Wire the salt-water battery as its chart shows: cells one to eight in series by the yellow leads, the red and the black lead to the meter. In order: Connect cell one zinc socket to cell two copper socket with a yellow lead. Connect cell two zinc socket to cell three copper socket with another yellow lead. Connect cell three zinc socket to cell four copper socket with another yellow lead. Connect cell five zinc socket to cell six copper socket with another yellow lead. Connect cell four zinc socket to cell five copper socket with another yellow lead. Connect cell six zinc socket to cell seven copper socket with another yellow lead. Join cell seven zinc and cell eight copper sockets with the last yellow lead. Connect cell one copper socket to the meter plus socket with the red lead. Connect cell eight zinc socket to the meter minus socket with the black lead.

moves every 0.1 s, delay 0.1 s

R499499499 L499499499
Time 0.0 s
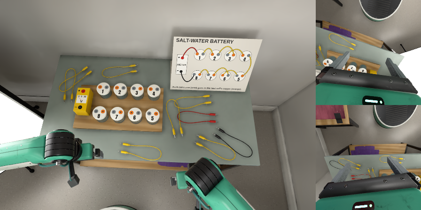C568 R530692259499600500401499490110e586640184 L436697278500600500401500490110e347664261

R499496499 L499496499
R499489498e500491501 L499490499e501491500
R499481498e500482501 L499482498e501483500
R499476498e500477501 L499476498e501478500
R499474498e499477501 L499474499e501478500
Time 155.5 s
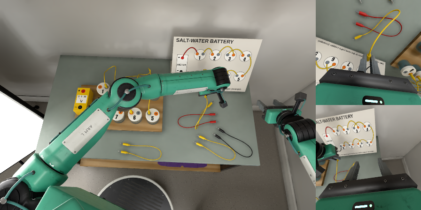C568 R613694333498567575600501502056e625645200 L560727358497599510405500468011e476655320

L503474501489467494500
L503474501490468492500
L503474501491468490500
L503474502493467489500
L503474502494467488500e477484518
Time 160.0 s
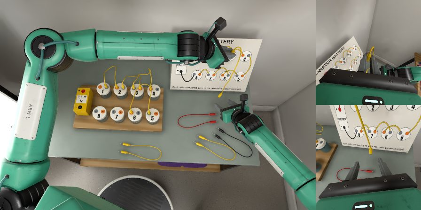C568 R581729346479567571596500528056e620656226 L568653361581552527532500405011e430615334

hold
hold
hold
hold
hold
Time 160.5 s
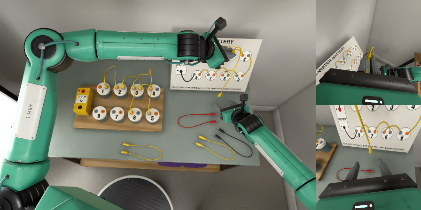C568 R581729346479567571596500528056e620656226 L568653361581552527532500405011e430615334

hold
hold
hold
hold
hold
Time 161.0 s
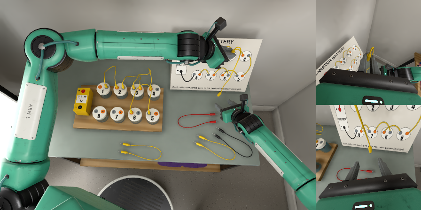C568 R581729346479567571596500528056e620656226 L568653361581552527532500405011e430615334

hold
R499500505501500500500
R499502511502500500500
R498504519503500501500e493506519
R497505526504500502500e491505523
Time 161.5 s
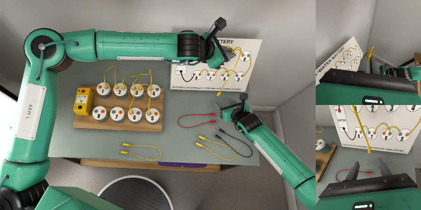C568 R581729349479566572596500528056e620657228 L568653361581552527532500405011e430615334

R496504525504500501500e490505524 L498499499
R495501520
R495499513
R496499507
R498499503
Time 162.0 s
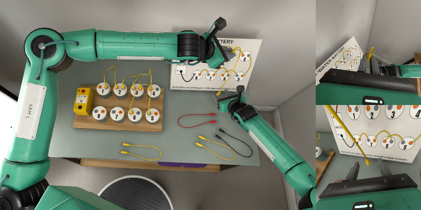C568 R579731361478562575596500528056e615659239 L568653361581552527532500405011e430615334

hold
hold
hold
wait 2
R497499498
hold
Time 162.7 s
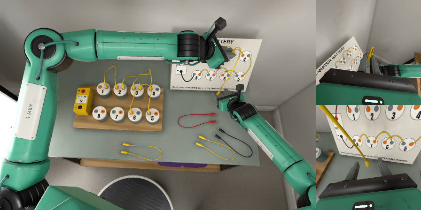C568 R579731362478562575596500528056e615659239 L568653361581552527532500405011e430615334

hold
L498499499
hold
R498498500500500500489
R497499502
R496499505
hold
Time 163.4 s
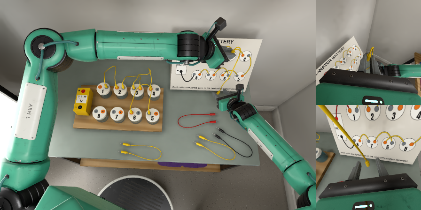C568 R579731363478562575596500528045e614659240 L568653361581552527532500405011e430615334

hold
hold
R498499499500501499460
R498499499500500500460
R498499499500500500461
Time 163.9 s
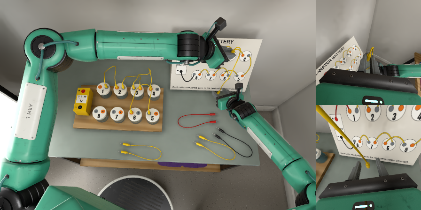C568 R579731363479562575596500528039e614659240 L568653361581552527532500405011e430615334

hold
hold
hold
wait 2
R494493500500499500500 L491502499500498500500
R488486500500498500500 L481507499500495500500
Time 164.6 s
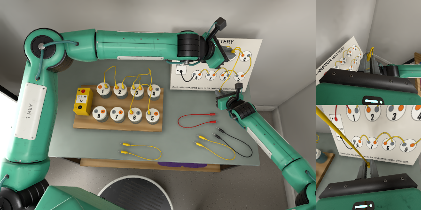C568 R578731363478562575596500528011e614659241 L567653361581552527532500405011e429614334

R477477501500497499500 L467512498500490500500
R468472503499495499500 L455517498500486500500
R459477504499493500500 L449521498500485500500
R451487505499492500500e488492522 L448523499500484500500e469511507
R447495505499491499500e484495526 L448524499500483500500e471512506
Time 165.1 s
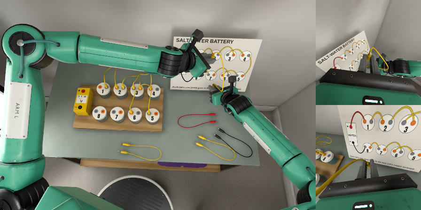C568 R565721365473563573594500535011e612654244 L549661360574552543550500413011e417613335

R445497505499490499500e482499527 L448523498500483500500e473512505
R444499504499490500500e480502528 L448523498500484501500e475512504
R444500504499491500500e478503528 L448523498500484501500e477512503
R445500505499491499500e477504528 L448523498500483500500e478512502
R447501505499491499500e475505528 L448522499500483500500e480512501
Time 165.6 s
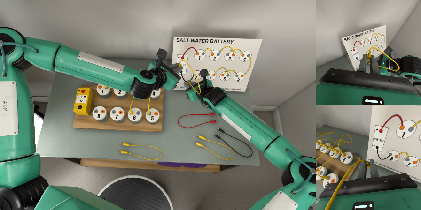C568 R535720369461565565586500551011e603653258 L521674360558552563574500433011e400619338

R450505505499491500500e474508527 L449522499500483501500e482511501
R454510506499492500500 L449523498499483501500e483512501
R459514506500493500500 L449523498499484501500e480515501
R465517505500494499500 L451521498500484501500e481514501
R477520504500496499500 L461517498500487501500e488511500
